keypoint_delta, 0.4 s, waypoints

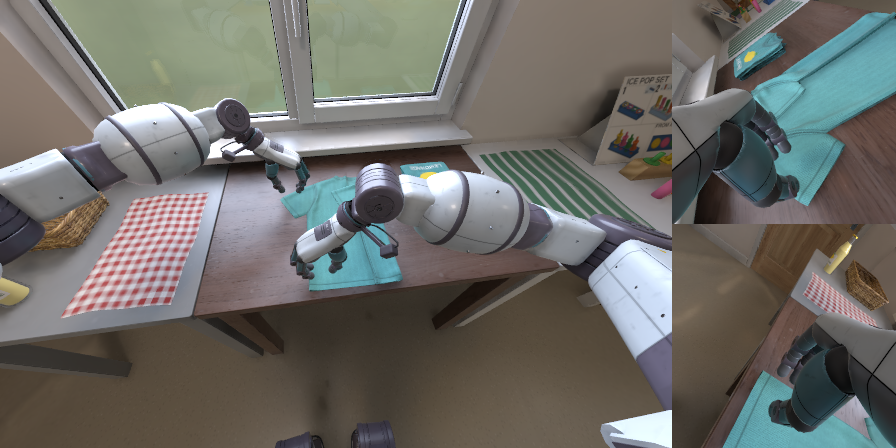R -36 502 252, 0 100 1, -99 1 -15, 34, tips 21 31 153, 30 86 155, 6 85 154. L -150 502 545, 1 100 0, -99 1 -13, 33, tips 22 -31 153, 30 -85 155, 6 -85 155. Base. Head -8 52. Camera 562, 0 79 62, 100 0 0

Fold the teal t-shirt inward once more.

R496533498495500498503499500t500500500i500500500m500500500 L497532494497501501506500502t500500500i500500500m500500500 B500500500 E500500
